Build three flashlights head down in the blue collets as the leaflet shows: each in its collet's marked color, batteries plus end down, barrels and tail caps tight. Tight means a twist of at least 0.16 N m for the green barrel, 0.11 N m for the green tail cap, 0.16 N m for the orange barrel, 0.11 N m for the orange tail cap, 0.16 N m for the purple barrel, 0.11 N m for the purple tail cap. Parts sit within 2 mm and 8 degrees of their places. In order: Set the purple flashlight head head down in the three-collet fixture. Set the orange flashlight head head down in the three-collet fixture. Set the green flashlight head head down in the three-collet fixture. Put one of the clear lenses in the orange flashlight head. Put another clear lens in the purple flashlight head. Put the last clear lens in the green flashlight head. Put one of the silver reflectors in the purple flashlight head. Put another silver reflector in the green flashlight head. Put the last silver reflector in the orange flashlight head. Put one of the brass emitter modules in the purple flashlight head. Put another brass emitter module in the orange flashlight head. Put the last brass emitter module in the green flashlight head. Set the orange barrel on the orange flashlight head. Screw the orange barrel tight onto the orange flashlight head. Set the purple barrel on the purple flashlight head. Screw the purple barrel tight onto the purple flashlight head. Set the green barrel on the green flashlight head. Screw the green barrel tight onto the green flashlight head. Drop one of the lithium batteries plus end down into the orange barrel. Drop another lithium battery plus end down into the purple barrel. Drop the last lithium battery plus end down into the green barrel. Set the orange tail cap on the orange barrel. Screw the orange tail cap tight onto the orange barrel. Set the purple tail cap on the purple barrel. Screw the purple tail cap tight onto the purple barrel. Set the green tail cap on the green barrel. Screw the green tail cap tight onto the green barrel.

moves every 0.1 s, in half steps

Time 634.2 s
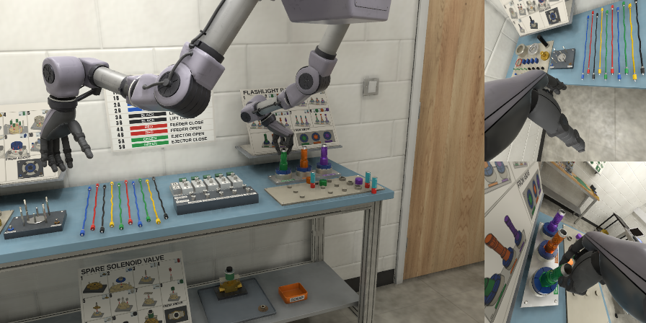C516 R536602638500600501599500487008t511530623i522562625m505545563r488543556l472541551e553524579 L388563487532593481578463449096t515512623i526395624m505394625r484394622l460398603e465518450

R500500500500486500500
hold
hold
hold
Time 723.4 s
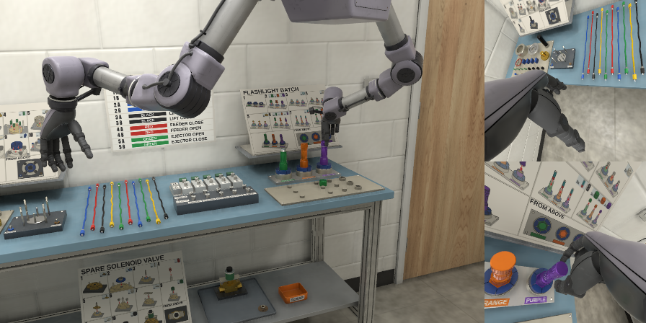C516 R582596653501600500502500600022t515521624i523572625m505543574r489540566l473538559e630515571 L388563487532593481578463449096t515512623i526395624m505394625r484394622l460398603e465518450

R500498506500398503500
R500498506500416503500
R498498504500428503500
R500498503500432503500
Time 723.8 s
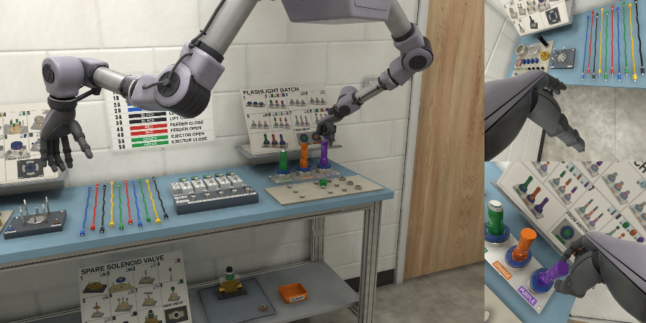C516 R582596654501600500442500582022t515521624i523572625m505543574r489540566l473538559e638506578 L388563487532593481578463449096t515512623i526395624m505394625r484394622l460398603e465518450

R500498506499436501500
R500500503500440500500
R497498503500440500500
R499498501497438500500
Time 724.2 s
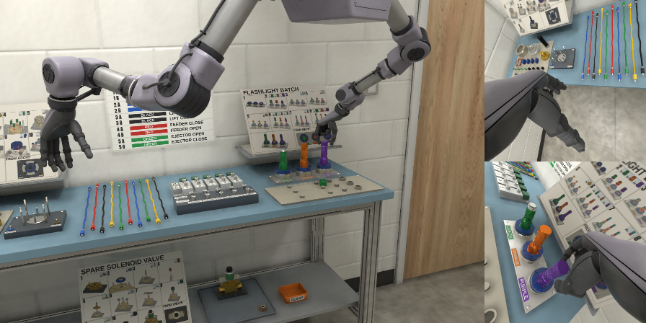C516 R582596654501600501416500554022t515521624i523572625m505543574r489540566l473538559e639499589 L388563487532593481578463449096t515512623i526395624m505394625r484394622l460398603e465518450

R497496503497434500500
R494496503499430501500
R494498500499422501500
R494498500497406500500
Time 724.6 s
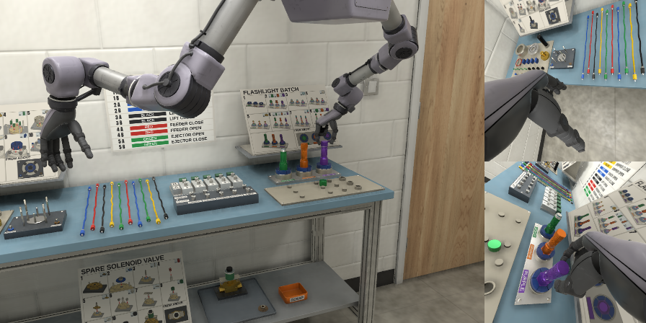C516 R582596655500600501400500503022t515521624i523572625m505543574r489540566l473538559e632498598 L388563487532593481578463449096t515512623i526395624m505394625r484394622l460398603e465518450

R494498500497394500500
R493498498497386500500
R494498497499386499500
R496498496497388497500
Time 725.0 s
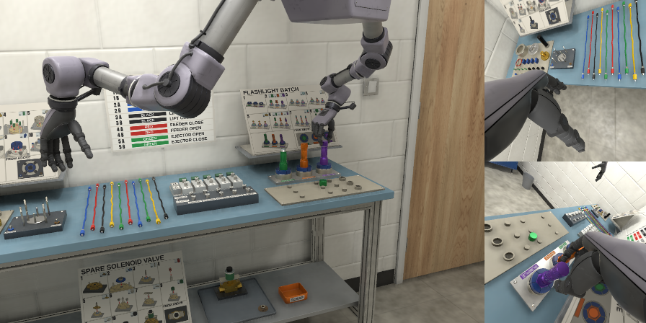C516 R581596655499600502426500433022t515521624i523572625m505543574r489540566l473538559e611507606 L388563487532593481578463449096t515512623i526395624m505394625r484394622l460398603e465518451

R497500494497386497500
R495498494499386496500
R497498494499398496500
R499498496499418496500
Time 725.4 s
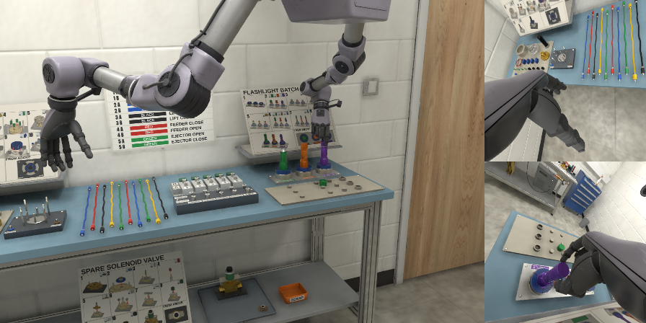C516 R580596654498600501494501400022t515521624i523572625m505543574r489540566l473538559e589510609 L388563487532593481578463449096t515512623i526395624m505394625r484394622l460398603e465518450

R500498497499446496500
hold
R501500499500492497500
hold
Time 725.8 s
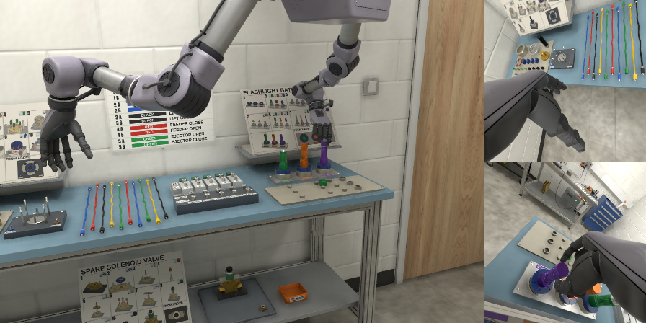C516 R580596653499600500518500402022t515521624i523572625m505543574r489540566l473538559e585512607 L388563487532593481578463449096t515512623i526395624m505394625r484394622l460398603e465518450

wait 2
Rt500501500
R499500501500502500500t501504500i500496500
hold
Rt500504500i499496500
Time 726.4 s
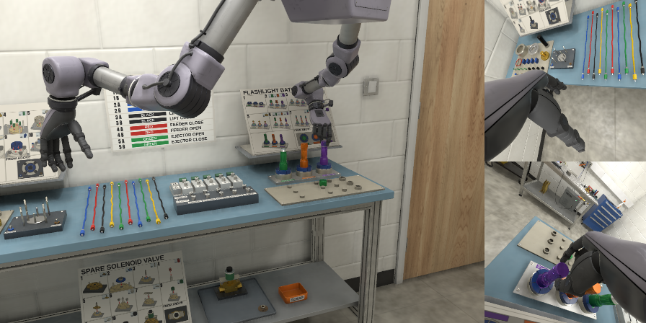C516 R580596654500600500517500401017t515524624i522569625m505543574r489540566l473538559e585512608 L388563487532593481578463449096t515512623i526395624m505394625r484394622l460398603e465518450

Rt500503500i500496500
R500500500500504500500t500503500i500496500
R501498501500522500500t500499500i500499500
R501500501500544500500t500504499i499496499m500500499r500500499
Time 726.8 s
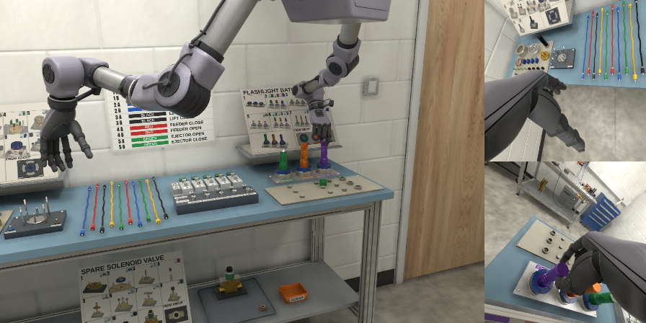C516 R580596653500600500511500401015t515525624i522567626m505543574r489540566l473538559e586512608 L388563487532593481578463449096t515512623i526395624m505394625r484394622l460398603e465518450

R501500504500572500500t501509498i500492497m500500497r500500497l500500497
R501500504500594500500t501511498i499490497
R503500506500606500500m500500497r500500497
R504500504500614500500i499490498m500500497r500500497l500500498
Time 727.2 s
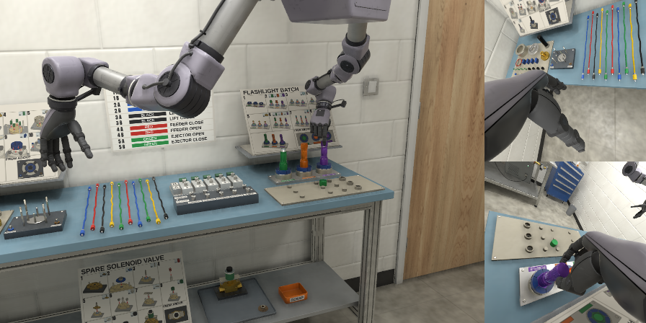C516 R581596654501600501453501412012t514527624i522566625m505543571r489540563l473538556e598509609 L388563487532593481578463449096t515512623i526395624m505394625r484394622l460398603e465518450

R504500502500616503500t503509498i499490497m500500497r500500497l500500498
R504500502500614503500i499489497m500500497r500500497l500500498
R506500500500612503500m500500497r500501497l500501498
R506500500501612501500
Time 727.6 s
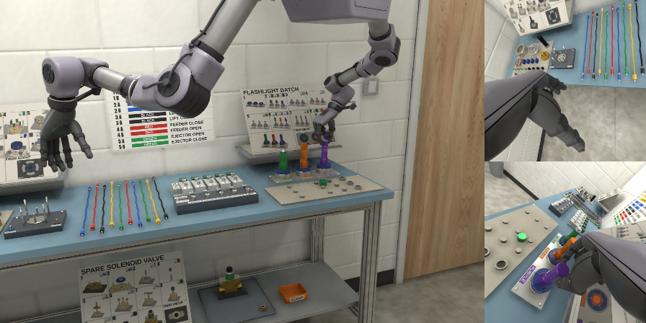C516 R581596655502600500404502472012t514527624i522566625m505544567r489540559l473538554e624502602 L388563487532593481578463449096t515512623i526395624m505394625r484394622l460398603e465518450

R506500497501598501500t503510498i499490497m500500497r500501498l500501498
R504500499503582503500
R503502500503570503500
R501502499503564500500m500501499r500501499l500501499
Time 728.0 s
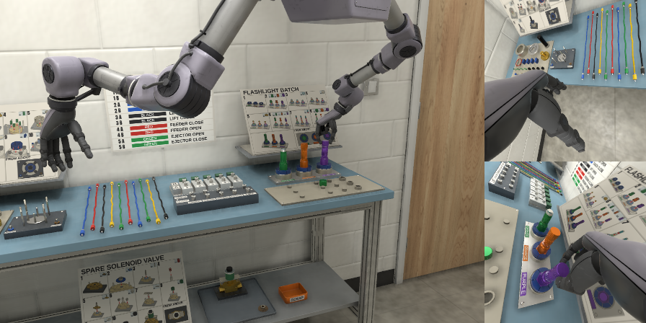C516 R582596655501600499404501527013t514527624i522565625m505544564r488541557l473539552e637497595 L388563487532593481578463449096t515512623i526395624m505394625r484394622l460398603e465518450

R502502496503562500500
R500500497503560500500
R500502497501560501500
R500502497503562500500
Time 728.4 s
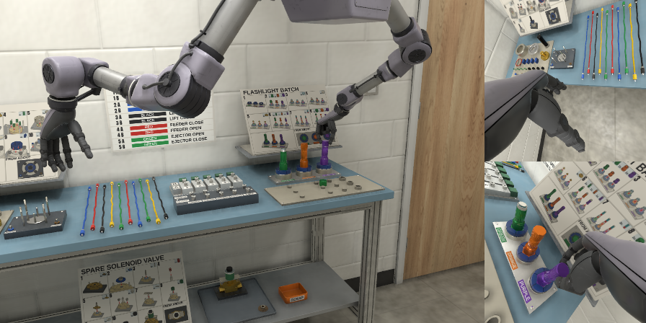C516 R582596655501600499427501569013t515527624i522565625m505544563r488542556l472540551e639502584 L388563487532593481578463449096t515512623i526395624m505394625r484394622l460398603e465518450

R500502497503568500500
R500502497503570500500
R500502497503584500500
R499502496501600499500
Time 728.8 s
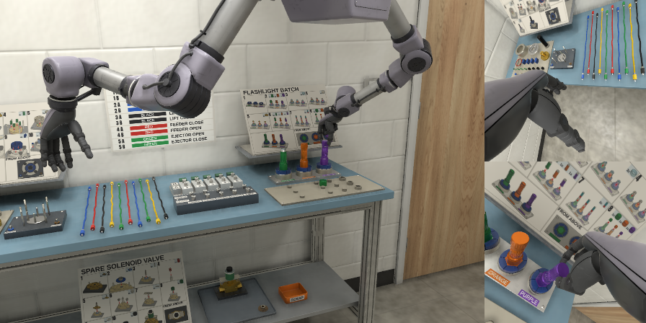C516 R583596654500600499470501595013t515527624i522565625m505544563r488542556l472540551e636510575 L388563487532593481578463449096t515512623i526395624m505394625r484394622l460398603e465518450

R497502494501610499500
R497500497501612499500
R499500496500614497500
R496502496500614497500
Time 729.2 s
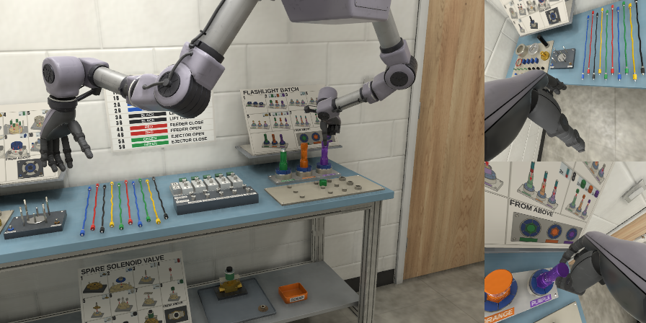C516 R583596653499600500546501589013t515527624i522565625m505544563r488542556l472540551e621521571 L388563487532593481578463449096t515512623i526395624m505394625r484394622l460398603e465518450

R496502496500616497500
R496500496499612496500
R494500497497614497500
R493500498497612497500
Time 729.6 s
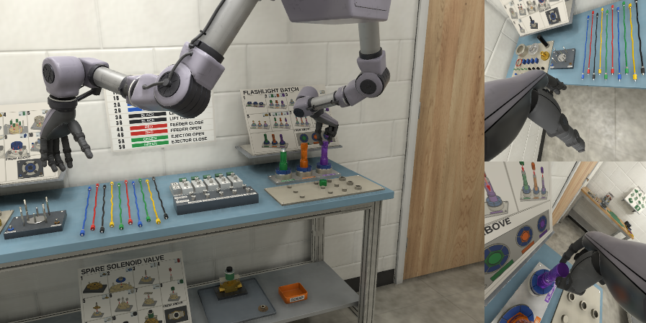C516 R582596653499600501596501528013t515527624i522565625m505544563r488542556l472540551e601527578 L388563487532593481578463449096t515512623i526395624m505394625r484394622l460398603e465518450

R494500500497612497500
R496500498497612497500
R497500500497596497500
R497498500499574499500
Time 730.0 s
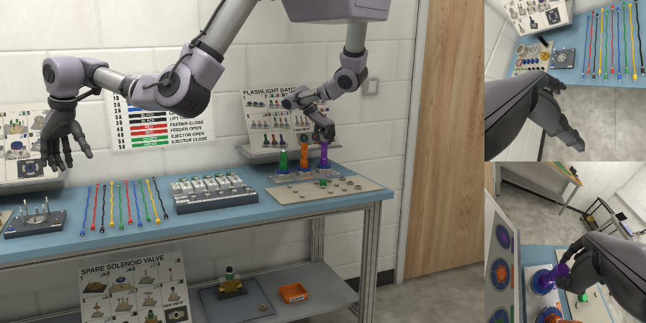C516 R581596653500600501590500456013t514527624i522565625m505544563r488542556l472540551e588523592 L388563487532593481578463449096t515512623i526395624m505394625r484394622l460398603e465518450

R497498500499546499500
hold
hold
hold
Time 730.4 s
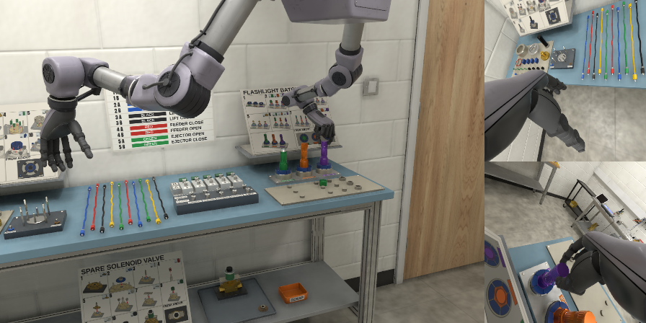C516 R581596653500600500579500439013t514527624i522565625m505544563r488542556l472540551e585520596 L388563487532593481578463449096t515512623i526395624m505394625r484394622l460398603e465518450

Rt503510498i499491498r500501499
Rt501504499i499496499r500501500
Rt500499500i500500499r500499500
R500500500500496500500i500500499r500499501
R501500499500478500500t500499500i500501500
R501502499500456500500t500499500
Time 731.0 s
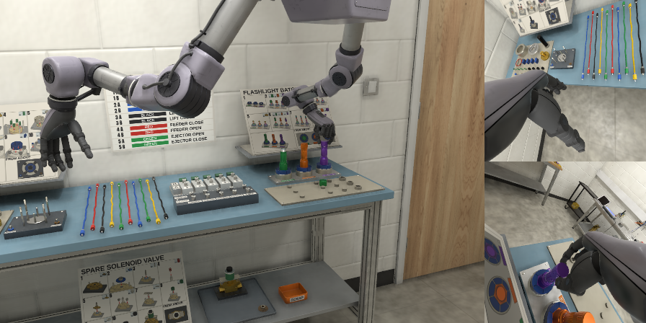C516 R581596653500600500581500441015t514526624i522567625m505544563r488542556l472540551e586521595 L388563487532593481578463449096t515512623i526395624m505394625r484394622l460398603e465518450

R503502497500428500500t500498500i500502500
R504502499500406500500t500496500i500504500
R504502499500392500500t500496500m500500501
R506500500500390500500m500499505r500499504l500499504
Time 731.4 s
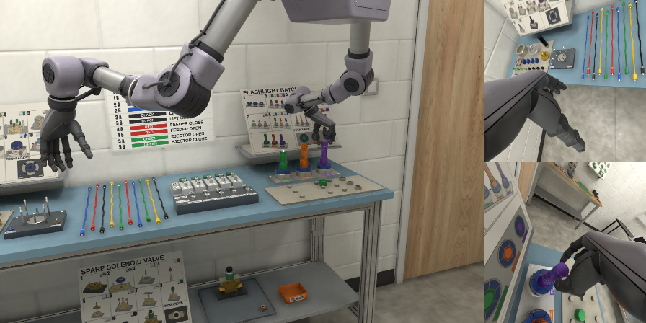C516 R581596653500600500600500492020t514523624i523570625m505544563r488542557l472540551e594526584 L388563487532593481578463449096t515512623i526395624m505394625r484394622l460398603e465518450

R504500502501388501500m500498507r500498506l501498505
R506500500501386501500t501499500i500501500m500499507r500498506l501498506
R504500502501388501500m500500506r500500505l500499504
R504500504501388501500r500500503l500500503
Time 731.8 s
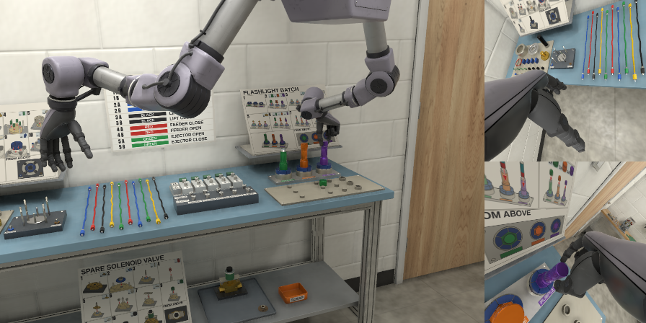C516 R582596653501600499569500573022t515520624i523572625m505543572r489540564l473537558e612525572 L388563487532593481578463449096t515512623i526395624m505394625r484394622l460398603e465518450

R503500506501388501500r500500502
R501500504500388503500
R501498504500386503500
R501498504501388504500
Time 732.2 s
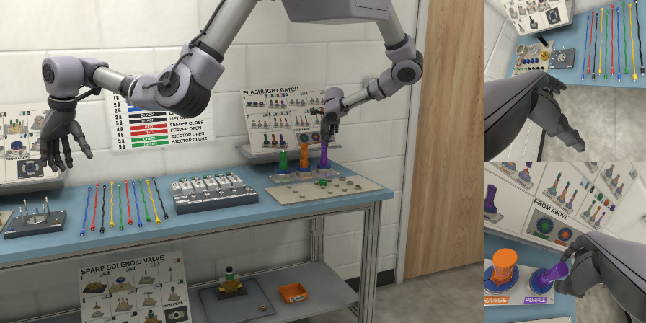C516 R582596654502600499507501600022t515520624i523572625m505543574r489540566l473538559e630515572 L388563487532593481578463449096t515512623i526395624m505394625r484394622l460398603e465518450

R500498503501402504500
R500498503500420503500
R498498504499430501500
R500498506499436501500
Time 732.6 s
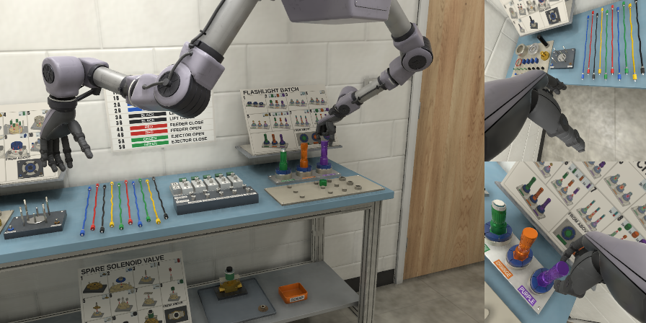C516 R582596654501600500440501580022t515520624i523572625m505543574r489540566l473538559e638506579 L388563487532593481578463449096t515512623i526395624m505394625r484394622l460398603e465518450

R500498503499438501500
R499500501499440501500
R499498501500440500500
R497498503500436500500
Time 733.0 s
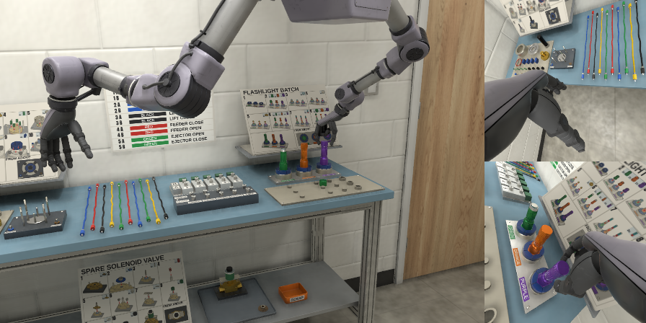C516 R582596654501600501412500547022t515520624i523572625m505543574r489540566l473538559e638499590 L388563487532593481578463449096t515512623i526395624m505394625r484394622l460398603e465518450

R497498500497434500500
R493496501499430501500
R494496500499420501500
R496498501497402500500
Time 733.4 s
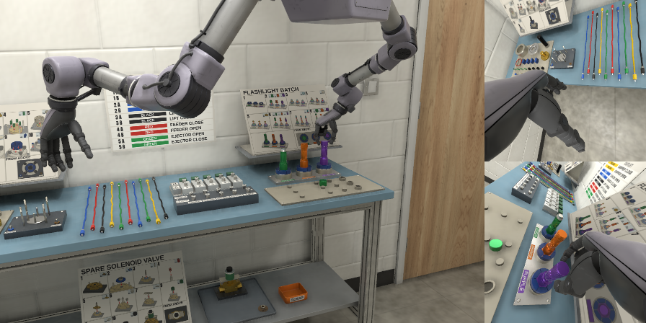C516 R581596655500600501400500499022t515520624i523572625m505543574r489540566l473538559e631499598 L388563487532593481578463449096t515512623i526395624m505394625r484394622l460398603e465518450

R494500500497392500500
R494500497497388500500
R497500494497384497500
R497498494499386496500
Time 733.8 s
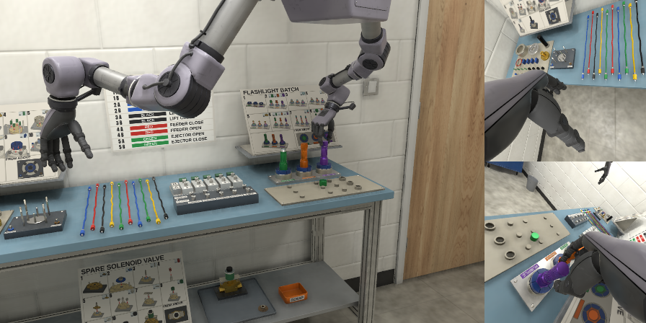C516 R581596655499600501429500430023t515520624i523572625m505543574r489540566l473538559e609507606 L388563487532593481578463449096t515512623i526395624m505394625r484394622l460398603e465518451

R496498496499388496500
R497498494499390496500
R499498496499404496500
R502500496499424496500
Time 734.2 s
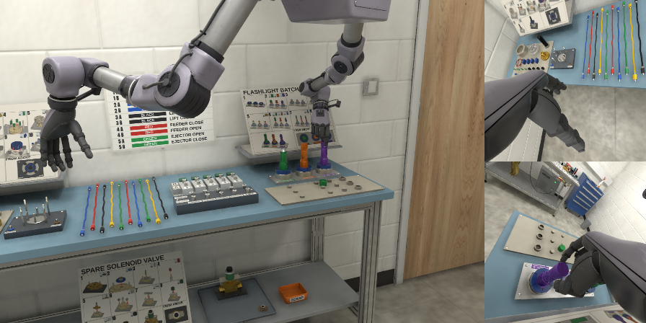C516 R580596654498600501496501400023t515520624i523572625m505543574r489540566l473538559e589511609 L388563487532593481578463449096t515512623i526395624m505394625r484394622l460398603e465518450

R503498497499452496500
R501498499499478496500
hold
hold
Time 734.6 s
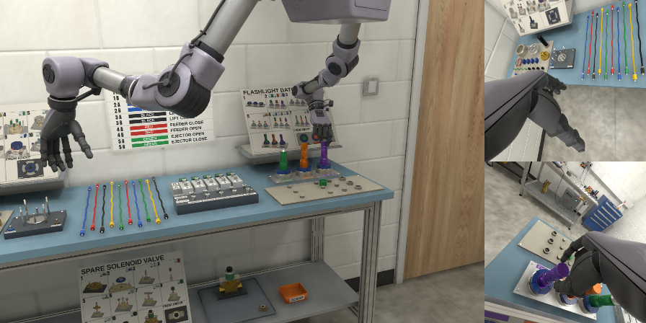C516 R580596653499600500518500402023t515520624i523572625m505543574r489540566l473538559e585512608 L388563487532593481578463449096t515512623i526395624m505394625r484394622l460398603e465518450

R500500500i500501500
Rt500503500i500497500
R500500500501502499500t500505500
Ri500496500
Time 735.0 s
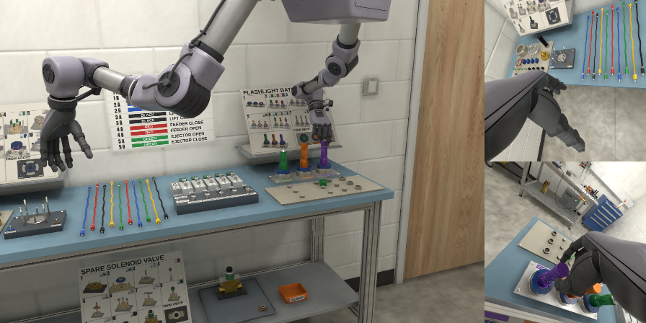C516 R580596653500600500517500401018t515524624i523570625m505543574r489540566l473538559e585512608 L388563487532593481578463449096t515512623i526395624m505394625r484394622l460398603e465518450

Rt500504500i500496500
R500500500t500503500
R500500500500504500500t500504500i500496500
R500500500500520500500t500501500i500499500
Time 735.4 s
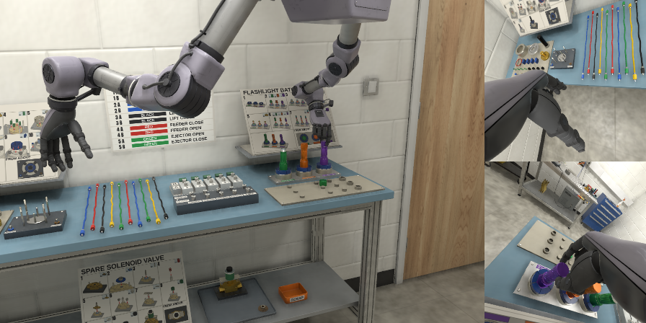C516 R580596653500600500514500401014t515526624i522567626m505543574r489540566l473538559e585512608 L388563487532593481578463449096t515512623i526395624m505394625r484394622l460398603e465518450

R501500501500542500500t500505499i499495499m500500499r500500499l500500499
R500500503500570500500t501509497i499491497m500500497r500500497l500500497
R501500504500594500500t501510497i499490497
R503500503499606501500t502511497i499489497m500500497r500500497l500500498
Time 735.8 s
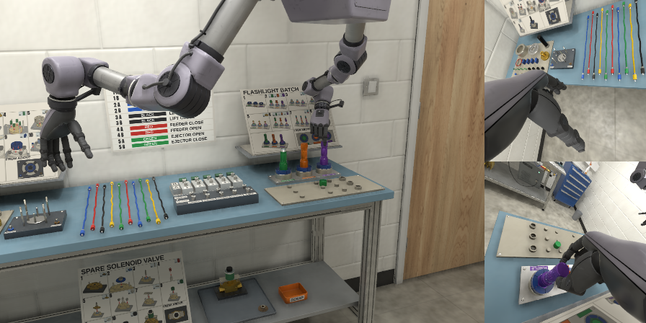C516 R580596654501600501462501407012t514527624i522566625m505543571r489540563l473538557e593510609 L388563487532593481578463449096t515512623i526395624m505394625r484394622l460398603e465518450

R504500504500612503500t503511498m500500497r500500497l500500498
R504500504501612501500m500500497l500500498
R504498502501612501500m500500497r500500497l500500498
R504500502500612503500
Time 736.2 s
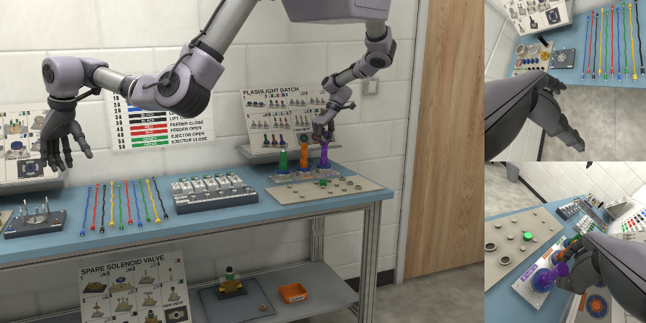C516 R581596655502600500408502461012t514528624i522566625m505543567r489540559l473538554e617505603 L388563487532593481578463449096t515512623i526395624m505394625r484394622l460398603e465518450

R506500500501610504500m500500497r500501497l500501498
R506500500503598503500
R506502497501582501500
R503502500501574501500m500501498r500501499l500501498
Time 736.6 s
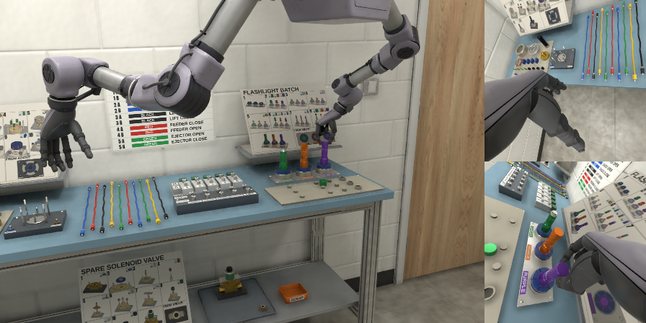C516 R582596655501600499403502525012t514528624i522566625m505543564r488541557l473539552e634497596 L388563487532593481578463449096t515512623i526395624m505394625r484394622l460398603e465518450

R503502497503568500500
R503502497503564500500
R500500497501560501500m500501499r500502499l500501500
R500500497501560501500
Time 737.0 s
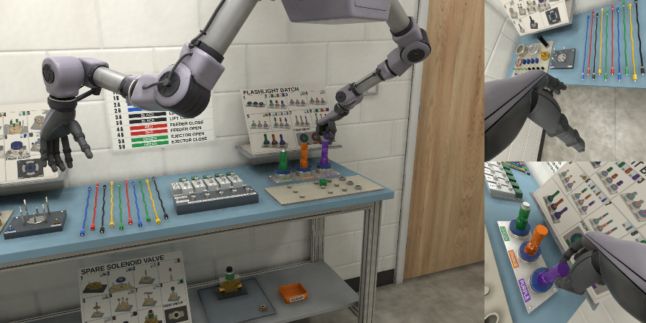C516 R582596655501600499424501565013t514528624i522566625m505545563r488543556l472540551e639500587 L388563487532593481578463449096t515512623i526395624m505394625r484394622l460398603e465518450

R500502497503564500500
R499502496503566500500
R500502497503570500500
R500502497503584500500
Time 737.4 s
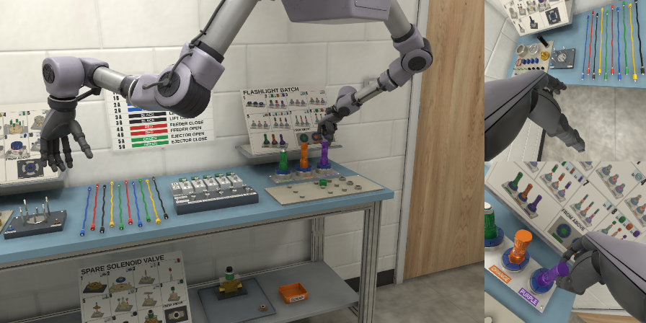C516 R583596654500600499462501592013t514528624i522566625m505545562r488543555l472540551e637508577 L388563487532593481578463449096t515512623i526395624m505394625r484394622l460398603e465518450

R500502497501600499500
R499502496501610499500
R497500494501612499500
R497502494502610496500
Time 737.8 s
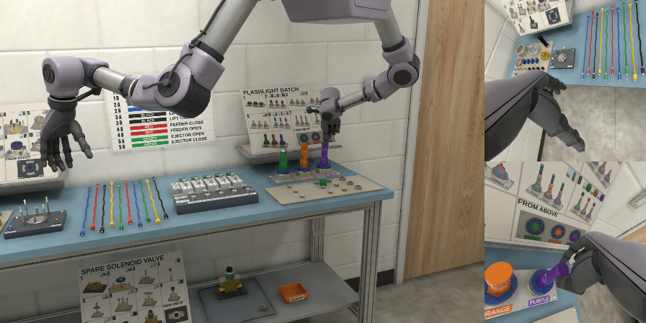C516 R583596653499600500527501596013t514528624i522566625m505545562r488543555l472540551e626518571 L388563487532593481578463449096t515512623i526395624m505394625r484394622l460398603e465518450

R496502496500608497500
R494500497500592497500
R497500497500568497500
R500500497500538497500
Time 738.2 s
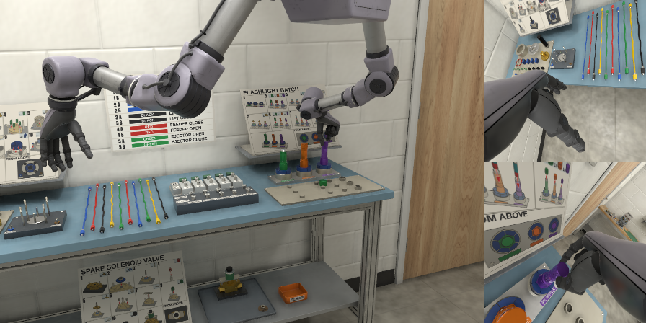C516 R582596653500600501581500559013t514528624i522566625m505545562r488543555l472540551e609526573 L388563487532593481578463449096t515512623i526395624m505394625r484394622l460398603e465518450

R501500499500516497500
hold
hold
Rt504511497
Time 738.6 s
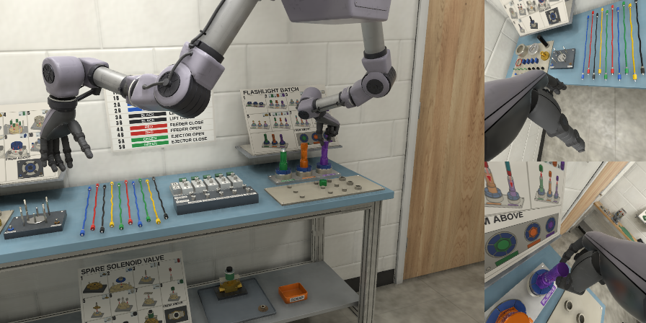C516 R582596653500600501583499556013t514528624i522566625m505545562r488543555l472540551e607526574 L388563487532593481578463449096t515512623i526395624m505394625r484394622l460398603e465518450

R500500500500504500500t504520494i498481493m500500501r500499501
R500500500500508500500t506531488i498470487m500500502
R499500499500514500500t505534485i497467484m500500501
R499502499500520500500t506535485i497467484
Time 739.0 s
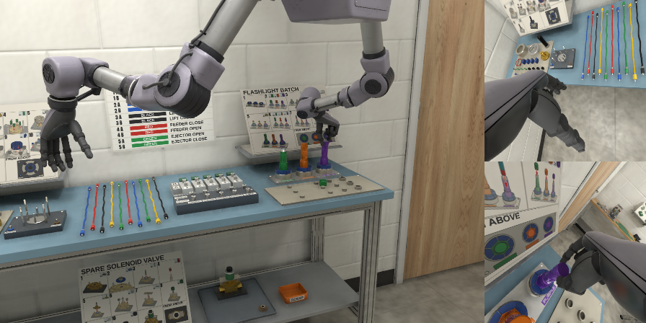C516 R582596653500600501587499550011t513529624i522565625m505545564r488543556l472540551e606526574 L388563487532593481578463449096t515512623i526395624m505394625r484394622l460398603e465518450

R499502499500526500500m500500499
R499502499500528500500t509534485
R499500499499528499500
R499500499499528499500
